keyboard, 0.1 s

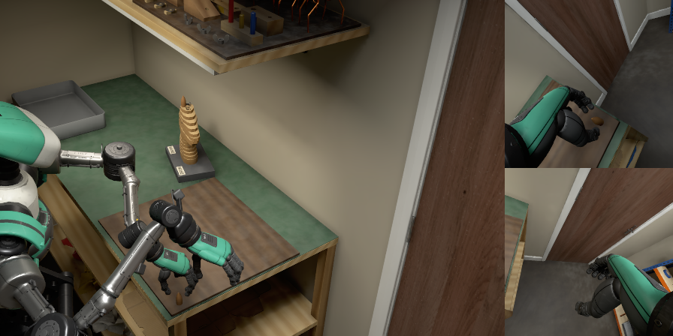R -54 970 995, 1 100 1, 100 -1 5, 61, tips 15 9 124, 21 85 126, 4 85 125, -12 86 122, -28 88 109. L -168 1185 1148, 1 100 0, -100 1 -9, 37, tips 15 -20 124, 24 -72 126, 6 -73 125, -10 -40 66, -22 -39 59. Base. Camera 1248, 2 56 83, 100 -3 0

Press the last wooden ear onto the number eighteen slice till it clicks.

L> f8 x8 thumb 0 -2 0 index 0 2 0 middle 0 2 0
